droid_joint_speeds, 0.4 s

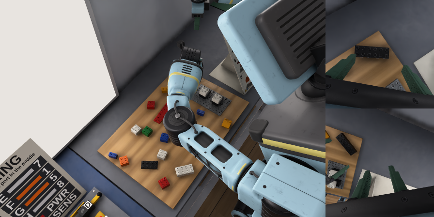R joints 122 31 -77 56 83 -101 -8, 662 -300 935, 0 0 -100, 53 -85 0, 41. L joints 109 -5 -87 61 -112 62 22, 612 -143 801, 31 -33 -89, -73 -69 0, 105. Torso joints 346. Base. Camera 153 535 1741, 37 -41 -83, -79 -61 -6

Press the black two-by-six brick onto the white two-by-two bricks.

[0.00, 0.00, 0.00, 0.00, 0.00, 0.00, 0.00, 0.63, -0.08, -0.11, -0.04, -0.28, -0.22, -0.24, 0.23, 0.05, 0.000, 0.000, 0.000, 0.000]
